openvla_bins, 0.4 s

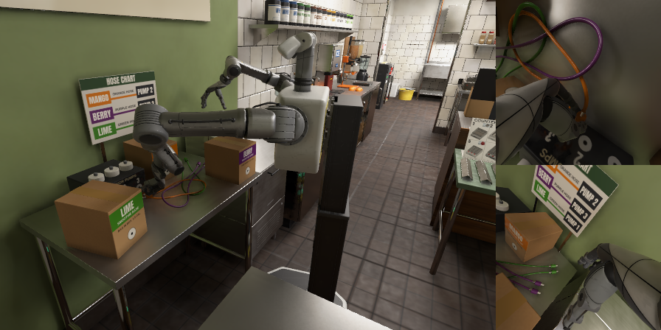R -188 -322 1618, -1 91 41, -96 -13 25, 104, tips 9 -10 133, 25 112 135, 7 113 135, -11 113 131. L -467 127 1305, -82 57 6, -34 -40 -85, 5, tips 16 -36 133, 17 -66 134, 7 -48 68, -11 -47 60. Base. Camera 709, 2 -91 -41

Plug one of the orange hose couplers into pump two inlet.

128 128 128 128 128 128 255 128 128 128 128 128 128 128 128 128 128 128 128 121 130 123 129 129 130 0 128 128 128 128 128 128 128 128 128 128 128 128 128 128 128
